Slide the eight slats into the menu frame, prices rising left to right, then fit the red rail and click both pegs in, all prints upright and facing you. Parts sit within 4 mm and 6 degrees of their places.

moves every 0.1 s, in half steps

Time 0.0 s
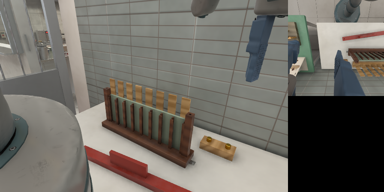C523 R552522323501600500442500581090e489392296

R497498500
E503510
E510536
E519569
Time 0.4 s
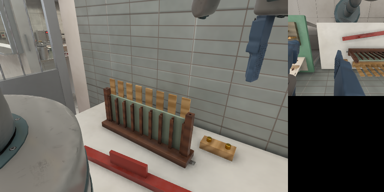C523 R552522323500600500441500581090e489392296

E527596
E529607
E526596
E518566
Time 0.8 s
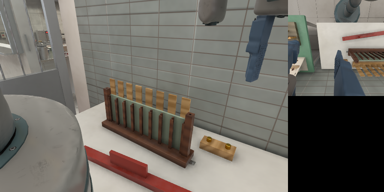C523 R552522323500600500441500581090e489392296

hold
hold
hold
hold
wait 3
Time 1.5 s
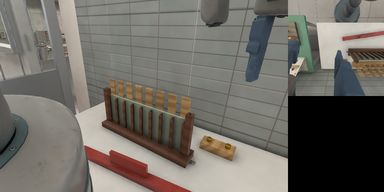C523 R552522323500600500441500581090e489392296

B501506500
B502517500
B504531500
B506544500
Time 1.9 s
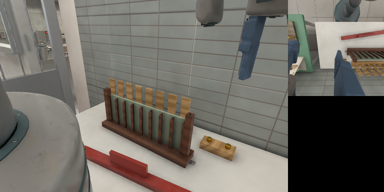C523 R549522328500600501442500581090e486392302

B508554500
B509560500
B509562500
B509561500
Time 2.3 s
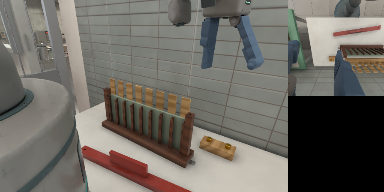C523 R537522351500600500441500581090e475392323

B508556500
B506547500
B505535500
B503521500
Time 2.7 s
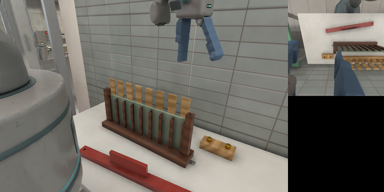C523 R528522368501600500442500581090e466392341

hold
hold
hold
hold
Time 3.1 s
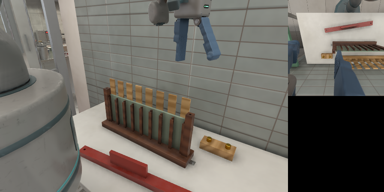C523 R527522369500600500442500581090e465392343

hold
hold
hold
hold
R498504499e503508502
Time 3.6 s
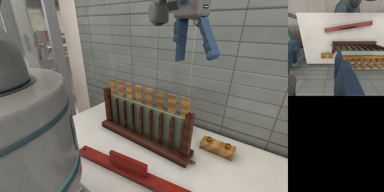C523 R527522370500600500442500581090e465392343

R497518500e503522502
R497534500e503538502
R497546500e505548504
R498554499e509552504
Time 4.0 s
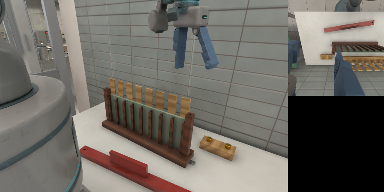C523 R527528370500600500442500581090e465398343

R497548498e508548503
R497542498e505544504
R497536500e502542501
R497540500e503544502
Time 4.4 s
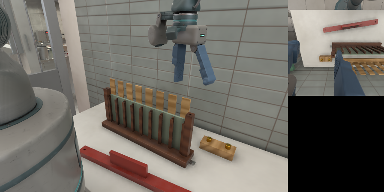C523 R527539370500600500442500581090e466408343

R497538500e502544501
R498536499e500542500
R498524499e494538498
R497510500
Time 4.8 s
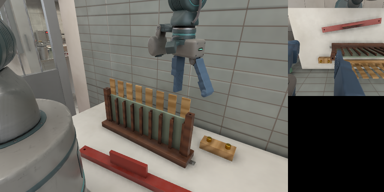C523 R527547370500600500442500581090e465416343

hold
hold
R498500499
hold
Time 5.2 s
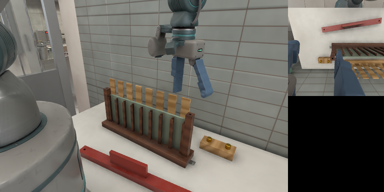C523 R527547370500600500442500581090e465417343

R497500500500502500460
R497504510500506500460
R497510528500514500460
R498524552500528500460
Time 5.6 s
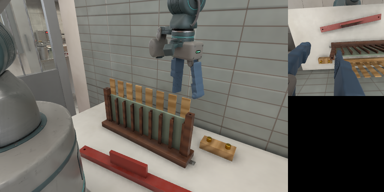C523 R527549374500600500448500585056e466418344

R497534574500540500460
R496542592500548500475
R498546600501554498500
R498548603501556498500
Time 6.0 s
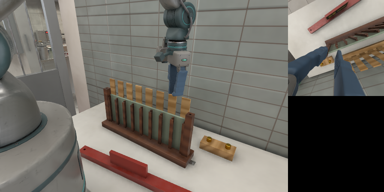C523 R527559393500600499482501598025e472424356

R496548602500556498500
R497548602502556498500
R497548602502556498500
R498546602502556498500
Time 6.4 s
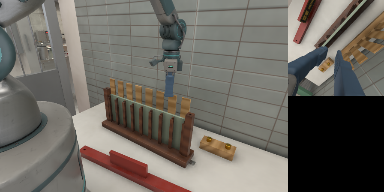C523 R527568412500600499518501598025e477435371

R498546602502554500500
R499544596502550499500
R499540584502546499500
R500526558504534498500
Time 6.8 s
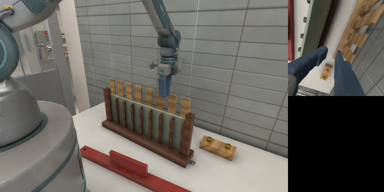C523 R527578435500600499555501583025e479448384

R499514533503520498500
R500504514503508498500
R499500506502504499500
hold
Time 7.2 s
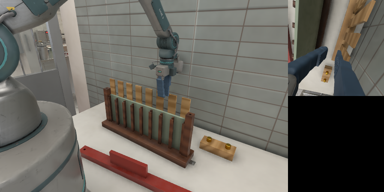C523 R527580438500600500561500579025e479451387

hold
R500498497
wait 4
R498496497
hold
hold
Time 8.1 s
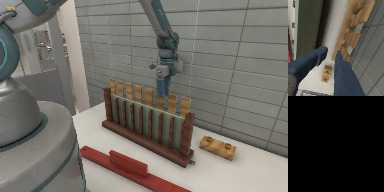C523 R527580438500600500561500579025e479451387

R499496496
hold
R494496502
R484496509
R469494522
R448490537
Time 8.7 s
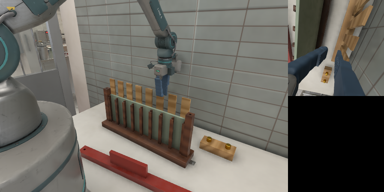C523 R524579440500600500561500579025e477450388

R430488551
R419486559
R415486563
R413486564
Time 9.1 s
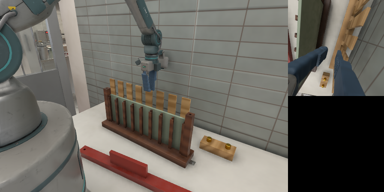C523 R508577452501600500561500579025e468449394

R412486563
R415486563
R415486563
R415486563
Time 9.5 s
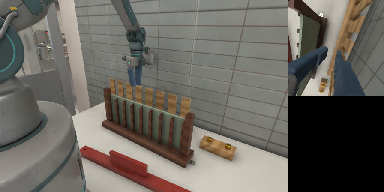C523 R490575466501600500561500579025e458450400

R418486560
R425486553
R440490541
R462492526
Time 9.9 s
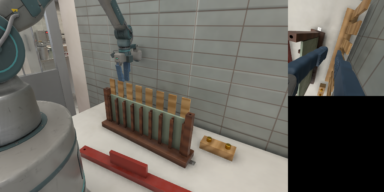C523 R475573477501600500561500579025e449452405

R480494513
R491494504
R494496499
R499496498500500500500
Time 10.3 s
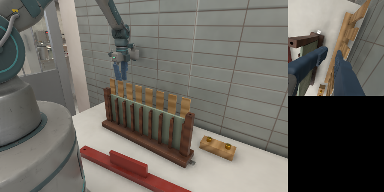C523 R471572480500600500561500579025e448453406

hold
R500498497
hold
R499498496500496500500
R500498497500488500500
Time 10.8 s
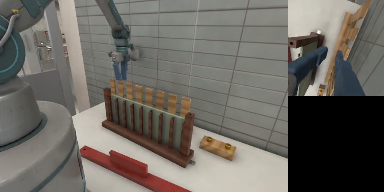C523 R471572480500600500561500580025e448453406

R502498499500472500500
R503500500500454500500
R503500501500438500500
R503502501501430502500
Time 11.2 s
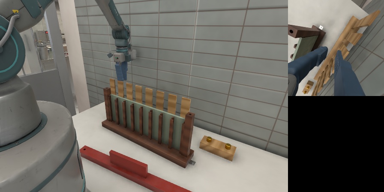C523 R471573481501600499539500592025e448454407

R503502501501426502500
R504502501500424500500
R504502502502422500500
R504502502502422500500
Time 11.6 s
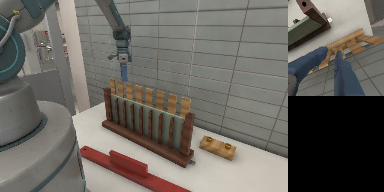C523 R472574482501600500485500599025e448455408

R504500501500424502500
R504500501499424502500
R505500503500424500500
R503502502500424500500
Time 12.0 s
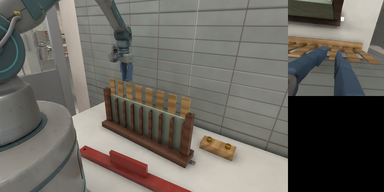C523 R473574483500600500434500575025e449457408

R503500503501424501500
R504500502501424502500
R506498503500424500500
R503500503500424500500
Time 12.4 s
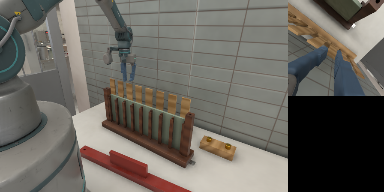C523 R475575484500600500403500522025e450458409

R503500503500422500500
R504500502500422500500
R506500502500424500500
R506500501500424502500
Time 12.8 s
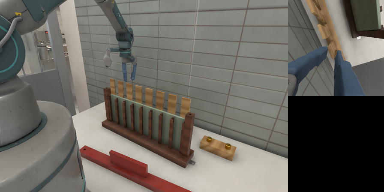C523 R476576485500600500406500466025e450460410

R504500501499428502500
R504500502502432501500
R502498501503446500500
R501496499500466500500
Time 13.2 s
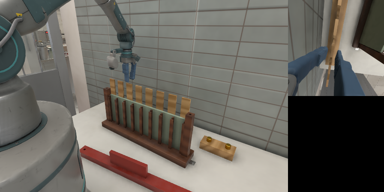C523 R476577486499600500432500426025e451461410

R501496499500482500500
R502498499500492500500
hold
hold
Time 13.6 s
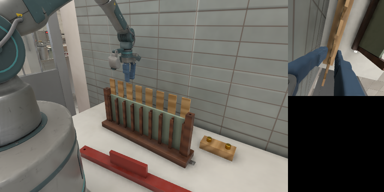C523 R477576486499600500439500421025e451462410

hold
R499506498502500499500
R500516500
R501532502
R503540500
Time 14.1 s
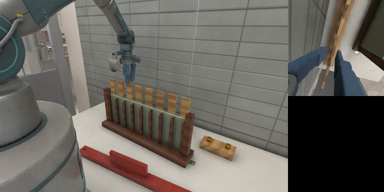C523 R477579487500600501439500421025e451464411

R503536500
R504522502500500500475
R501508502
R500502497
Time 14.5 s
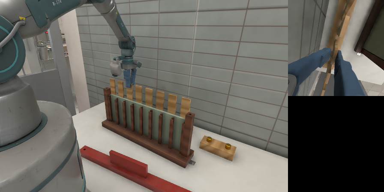C523 R478586488500600500439500421008e452469413

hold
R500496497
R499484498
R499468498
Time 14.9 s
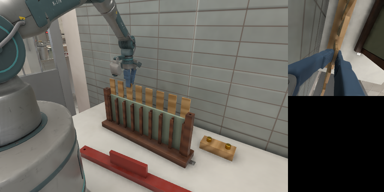C523 R478585488500600500439500421008e452468413

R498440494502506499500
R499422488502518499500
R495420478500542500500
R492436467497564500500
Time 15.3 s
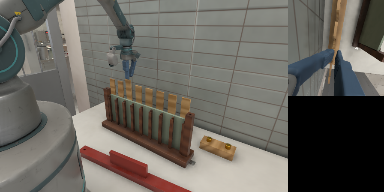C523 R477571485500600501424501436000e451458409

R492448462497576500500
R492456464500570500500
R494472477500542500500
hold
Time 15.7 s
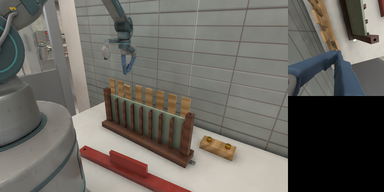C523 R476564479501600500404501471000e449449403

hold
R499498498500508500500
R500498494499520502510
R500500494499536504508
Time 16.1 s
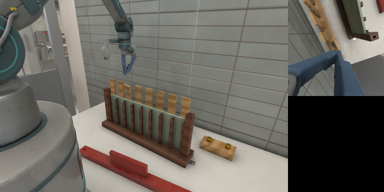C523 R476564479500600500402500480000e449449403

R499506494497552505511
R499508494497564506500
R500510492498570506511
R499508492499574508500
